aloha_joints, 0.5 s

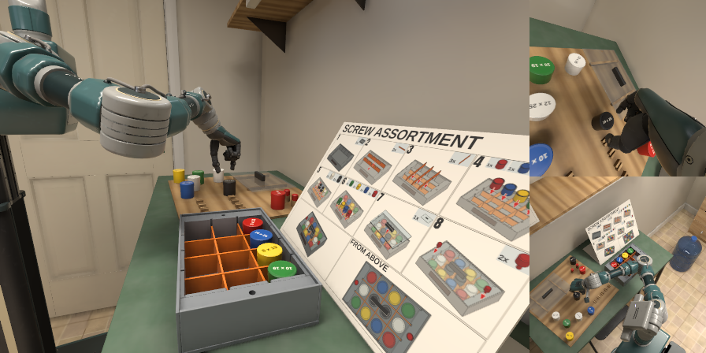R joints 63 50 -69 120 47 -74 39, 515 -97 984, 4 -11 -99, 89 45 -2, 29, tips 15 17 124, 15 77 125, 6 43 74, -10 40 66, -21 39 59. Torso joints 741. Base. Camera 284 -881 1162, 42 88 -25, 91 -42 3
[1.104, 0.874, -1.209, 2.098, 0.826, -1.288, 0.677, 0.30, 0.015, 0.017, 0.124, 0.015, 0.077, 0.125, 0.006, 0.043, 0.074, -0.010, 0.040, 0.066, -0.021, 0.039, 0.059, 0.741, 0.000, 0.000, 0.000]

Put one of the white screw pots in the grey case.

[1.139, 0.514, -1.252, 1.921, 0.732, -1.399, 0.866, 0.30, 0.015, 0.016, 0.124, 0.015, 0.077, 0.125, 0.006, 0.044, 0.074, -0.010, 0.040, 0.065, -0.021, 0.039, 0.059, 0.741, 0.000, 0.000, 0.000]
